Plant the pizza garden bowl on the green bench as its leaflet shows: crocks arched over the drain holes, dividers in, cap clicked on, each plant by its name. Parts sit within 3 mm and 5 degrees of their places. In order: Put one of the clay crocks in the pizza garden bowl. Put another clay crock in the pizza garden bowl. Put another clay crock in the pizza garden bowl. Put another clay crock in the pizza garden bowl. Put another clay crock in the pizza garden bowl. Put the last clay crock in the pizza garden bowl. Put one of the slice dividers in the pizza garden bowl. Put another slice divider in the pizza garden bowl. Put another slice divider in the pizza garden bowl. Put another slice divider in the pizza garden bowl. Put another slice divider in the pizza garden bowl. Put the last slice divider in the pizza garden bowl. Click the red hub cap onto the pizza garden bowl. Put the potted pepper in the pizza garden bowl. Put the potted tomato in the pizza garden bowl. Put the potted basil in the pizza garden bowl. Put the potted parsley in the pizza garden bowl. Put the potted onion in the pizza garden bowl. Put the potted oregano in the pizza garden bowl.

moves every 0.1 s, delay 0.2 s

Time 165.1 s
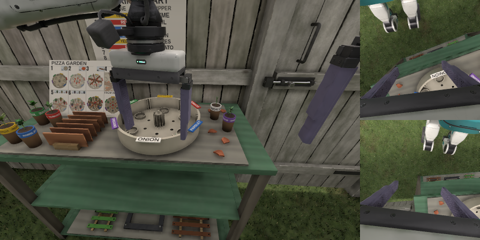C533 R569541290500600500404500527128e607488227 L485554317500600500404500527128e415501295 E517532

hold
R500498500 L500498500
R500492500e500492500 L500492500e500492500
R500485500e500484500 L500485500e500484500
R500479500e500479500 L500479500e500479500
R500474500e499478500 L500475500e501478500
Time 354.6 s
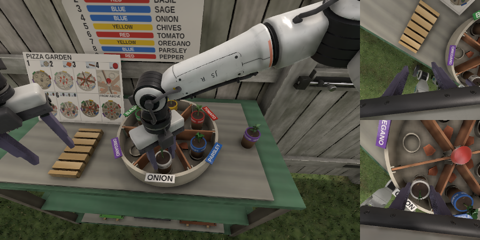C547 R487609305500600500580500561053e556512301 L418585296500600500579500561069e371516238 E495546

hold
hold
hold
hold
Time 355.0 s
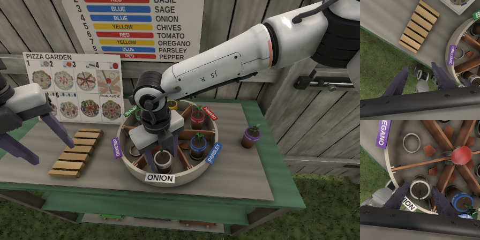C547 R487609305500600500580500561069e556512301 L418585296500600500579500561069e371516238 E495546

hold
R500487500
R500473500
R500463500e505480492
R500459500
R502463501
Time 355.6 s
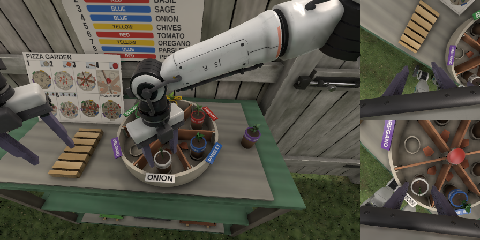C547 R487599305500600500580500561069e557507299 L418585296500600500579500561069e371516238 E495546

R507472502500499500500
R518482506501499501500
R529490511502498501500
R539496515502498502500
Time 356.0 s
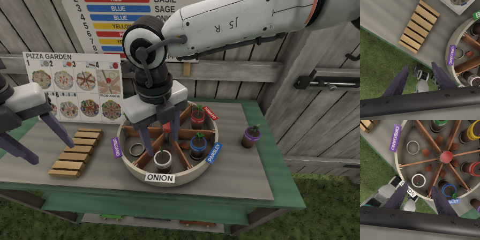C547 R491586306499600501579500561069e564501296 L419584296500600500579500561069e371516238 E495546

R545501517503497502500
R548503517503497502500
R548503517503497502500e548505486
R548503517503497502500e546506483
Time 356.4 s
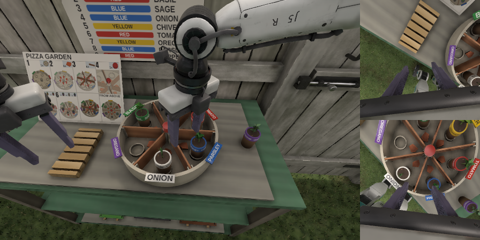C547 R509586313495600505576500565069e584503294 L418584296500600500579500561069e371516238 E495546

R547503517504497502500
R547504517504498502500
R548504517503498502500
R548503517503497502500
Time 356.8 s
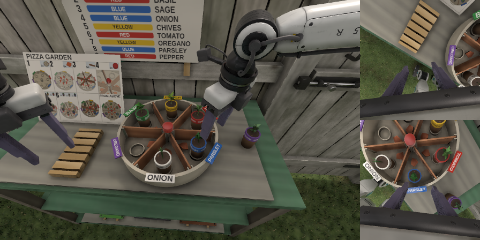C547 R532588322490599511573500568069e604508285 L418585296500600500579500561069e371517238 E495546

R547503517503497502500
R547504517503497503500e529516474
R547504517503497503500e525515474
R543505516503498502500
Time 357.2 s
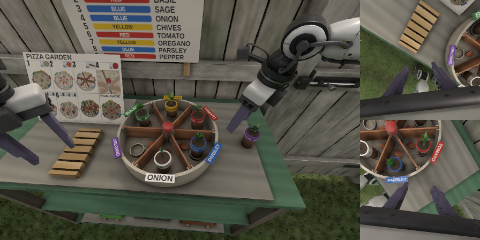C547 R553589330484598515570500572069e620516274 L418585296500600500579500561069e371516238 E495546

R536508513503498502500
R525512509 L500500500
R515514506
R507509503
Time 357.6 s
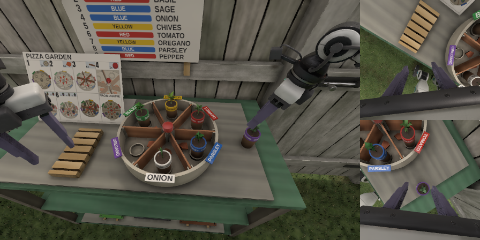C547 R567593335481597517568500573069e627522266 L418584296500600500579500561069e371516238 E495546

hold
hold
hold
R500513500
R500527500
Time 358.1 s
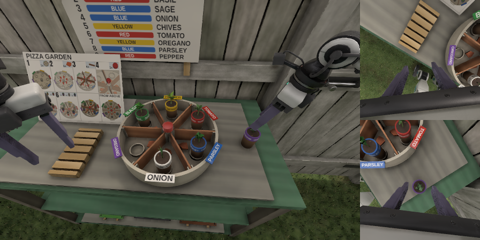C547 R568595336482597517568500573069e628523266 L419584296500600500579500561069e371516238 E495546

R500535500
R499534501e499506504
R500528501e498504505
R500519500
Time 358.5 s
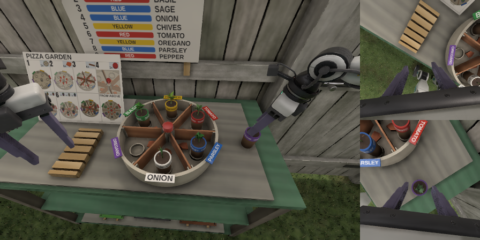C547 R568606336482597517568500573069e627526268 L419584296500600500579500561069e371516238 E495546

R500510499
hold
R500500500
hold
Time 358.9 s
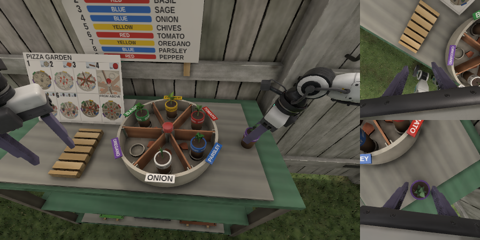C547 R568614336482597517568500573069e627527269 L419585296500600500579500561069e371517238 E495546

R500500500500499500460
R500500500500499500460
R500500500500500500460
hold
hold
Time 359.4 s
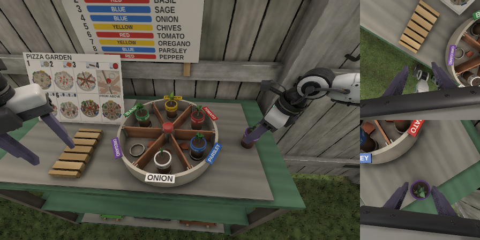C547 R568614336482597517567500574069e627528269 L419585296500600500579500561069e371517238 E495546

R500500500500500500460
R500500500500500500490
R500500500500500500490
R500500500500500500490
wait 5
R500486500
R499470500
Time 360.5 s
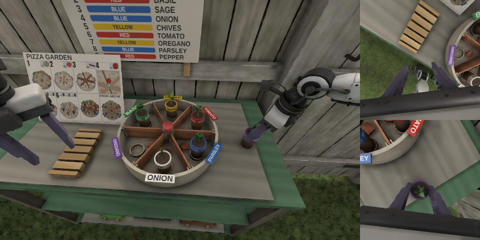C547 R568614336482597517568500574053e627528269 L419585296500600500579500561069e371517238 E495546

R496456500500499500500
R490450499
R481451498500497500500e492480505
R471455497500496500500
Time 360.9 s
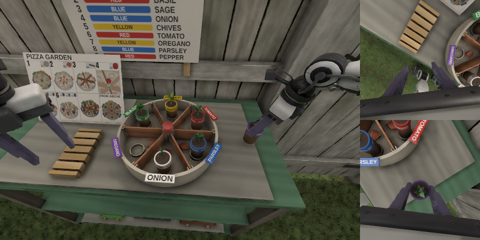C547 R567600336481597517567500574053e627524267 L419585296500600500579500561069e371517238 E495546

R463461497500495500500
R456468496500494500500
R452476495500493500500
R449481495500493500500e472480522
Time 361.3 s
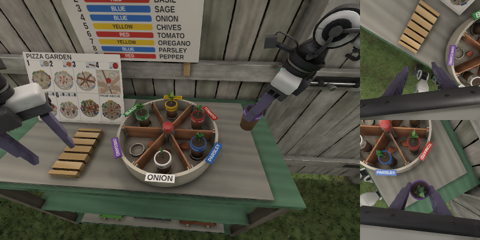C547 R553581334481597517562499578053e620514273 L419584296500600500579500561069e371516238 E495546

R447485495500493501500e468481523
R446488495500493501500e466484522
R446492495500493501500e464487522
R446495495500492501500e462490521
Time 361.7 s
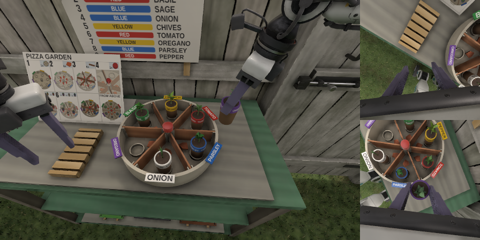C547 R531573331479597514553499584053e606506283 L419585296500600500579500561069e371516238 E495546

R445497495500492501500
R445499495500493500500
R446500495501493500500
R446503494501492501500
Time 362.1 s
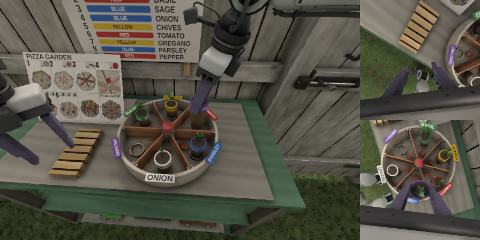C547 R507571329478597511543500590053e587502292 L419585296500600500579500561069e371516238 E495546

R446507494500492501500
R447511495500493501500e454505510
R449516496501493501500e455507507
R452523496501493501500e457513506
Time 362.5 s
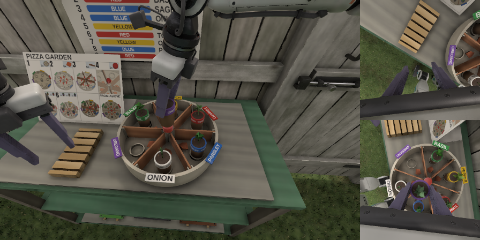C547 R480574326477597508532500595053e567504297 L419585296500600500579500561069e371516238 E495546

R459530496500495501500
R467536497500496501500
R478541499501497500500
R488542500501498500500
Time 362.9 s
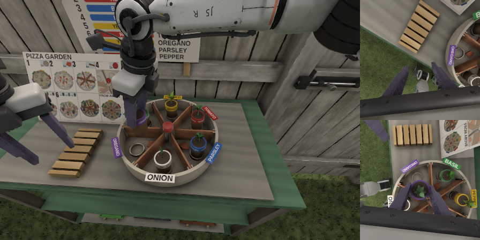C547 R463584323476597505524500597053e550511300 L419584296500600500579500561069e371516238 E495546

R495536500
R499526501
R501514501
hold
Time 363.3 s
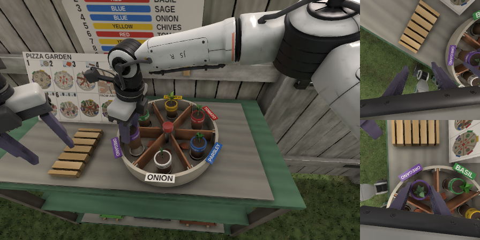C547 R458601323476597506521500598053e545519301 L419584296500600500579500561069e371516238 E495546

R500500500
hold
R500501500
R500506500
R500511499
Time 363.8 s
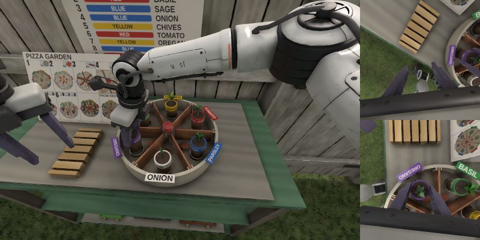C547 R458603323476597506522500598053e545520301 L419584296500600500579500561069e371516238 E495546

R500512500
R500511500
R500507500
hold
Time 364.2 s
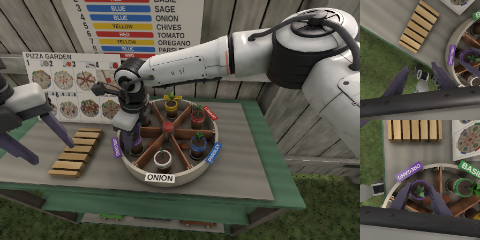C547 R458608323476597506521500598053e544522302 L419584296500600500579500561069e371516238 E495546

hold
R500500500500500500516
hold
hold
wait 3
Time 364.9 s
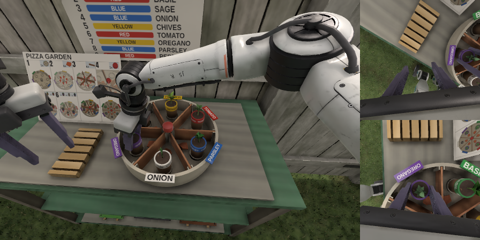C547 R458609323476597506522500598067e544523302 L419584296500600500579500561069e371516238 E495546

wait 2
R500486500
R500472500
R500462500
R500459500
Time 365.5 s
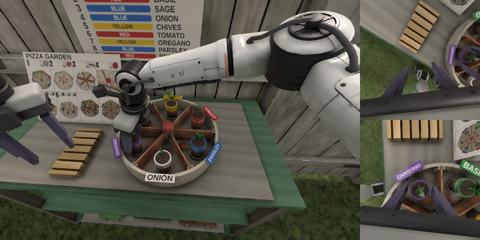C547 R458605323475597506522500598069e545520301 L419584296500600500579500561069e371516238 E495546

R503463500
R509472500
R522482499499500498500e517485498
R536489498499500496500
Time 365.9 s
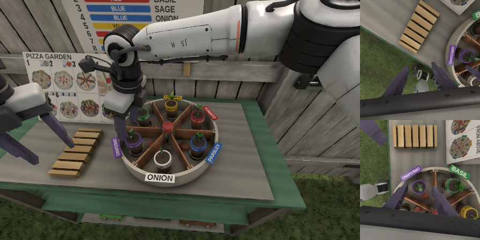C547 R459587323476597506522500598069e548512300 L419584296500600500579500561069e371516238 E495546

R546496497499500496500
R552500497499500496500
R554502498498500495500
R554502498498500494500
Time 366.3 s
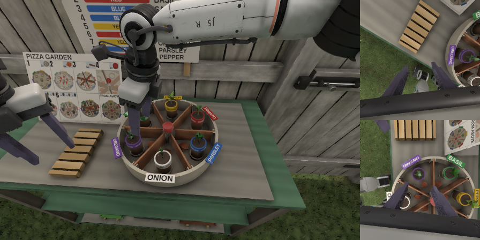C547 R478585322481598505522499598069e563508299 L419585296500600500579500561069e371516238 E495546

R554503497498500494500e537496492
R554503497498500495500e537496490
R554502497498500495500
R554502497499500495500
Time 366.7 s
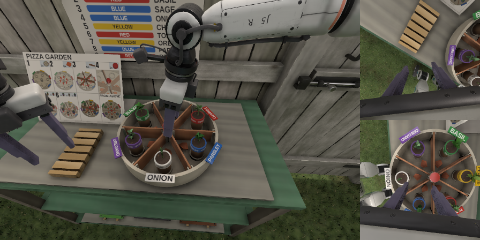C547 R499585322487599503522499598069e580506296 L419585296500600500579500561069e371516238 E495546

R554502498499500494500
R553503498498500494500
R549505498498500495500e529503484
R542507498499500496500e524503486
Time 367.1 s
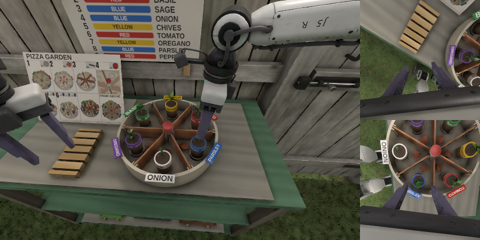C547 R523586321494600502522499598069e597508290 L419585296500600500579500561069e371517238 E495546

R529511498499500497500
R517514499499500498500
R508510500
R502503500500500499500
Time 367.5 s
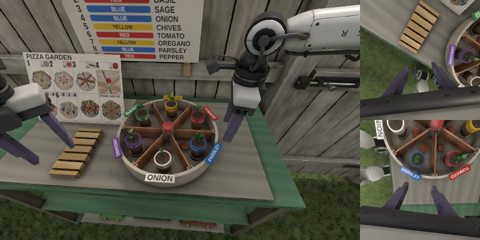C547 R539591320499600500521500598069e605510286 L419585296500600500579500561069e371517238 E495546

R500500500
hold
hold
hold
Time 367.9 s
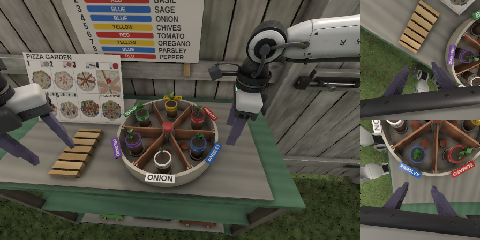C547 R540592320500600500521500598069e605510286 L419585296500600500579500561069e371517238 E495546

hold
hold
hold
hold
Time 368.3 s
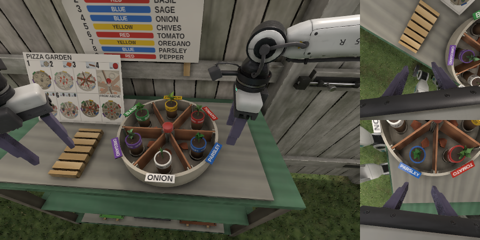C547 R540592320500600500521500598069e605510286 L419585296500600500579500561069e371516238 E495546

hold
hold
hold
hold
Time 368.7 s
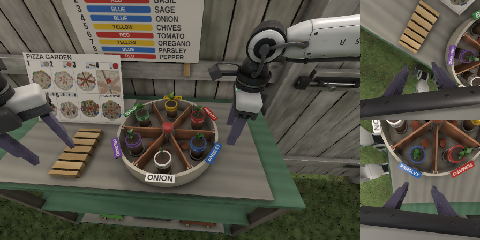C547 R540592320500600500521500598069e605510286 L419585296500600500579500561069e371516238 E495546

done
